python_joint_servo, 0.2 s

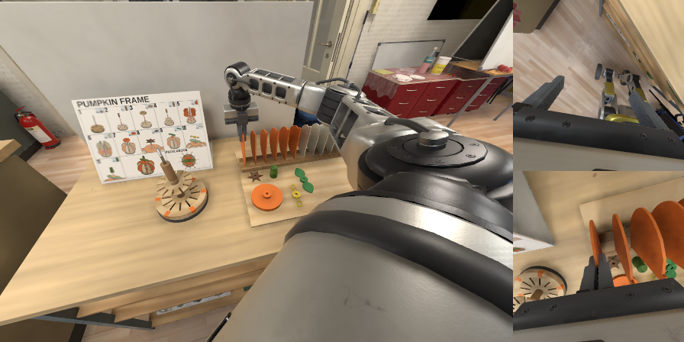R joints 69 60 -64 76 -102 95 48, 493 -423 143, 0 0 -100, -57 -82 0, 3. L joints 108 71 -78 134 -65 106 -112, 280 250 302, 0 0 -100, 0 -100 0, 110. Torso joints 449. Base. Head -48 45. Camera 95 -60 504, 47 -52 -71, -74 -67 0
right.servo_j([1.202, 1.040, -1.113, 1.326, -1.788, 1.653, 0.840])
right.gripper.move(0.003)
left.servo_j([1.881, 1.234, -1.353, 2.343, -1.128, 1.853, -1.958])
left.gripper.move(0.110)
torso.move(0.449)
base.move(0.000, 0.000, 0.000)
head.move(-0.836, 0.787)

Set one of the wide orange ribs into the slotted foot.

right.servo_j([1.251, 1.028, -1.101, 1.331, -1.782, 1.712, 0.854])
right.gripper.move(0.000)
left.servo_j([1.881, 1.235, -1.354, 2.342, -1.128, 1.853, -1.959])
